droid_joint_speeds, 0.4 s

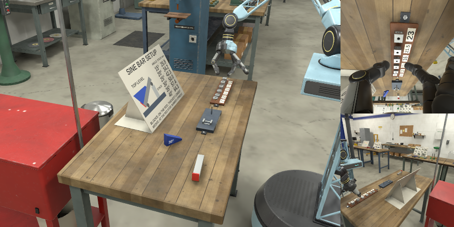R joints 61 58 61 115 -38 47 -170, 605 -50 90, -9 40 -91, -99 -15 3, 38, tips 0 -32 176, 30 125 157, 0 30 178, -30 125 157. Torso joints 578. Camera 106 1590 782, 39 -78 -49, -89 -46 1

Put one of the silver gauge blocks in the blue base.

[0.05, 0.15, 0.05, 0.01, -0.23, 0.02, 0.13, 0.76, 0.000, 0.008, -0.001, 0.000, -0.002, 0.002, 0.000, -0.011, -0.004, 0.000, -0.002, 0.002, -0.001]
